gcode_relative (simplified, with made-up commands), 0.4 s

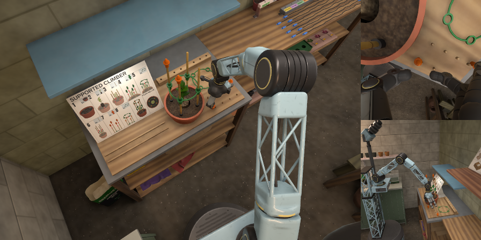R 727 -244 941, 0 1 -100, 51 -86 -1, 40, tips 0 -33 157, 30 124 157, 0 30 160, -30 124 157. Base. Camera 209 182 2051, 40 -16 -90, -44 -90 -3

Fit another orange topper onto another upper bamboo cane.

G91 G1 X-2.0 Y8.0 Z-13.1 A0.1 B0.1 C0.2 S40.0
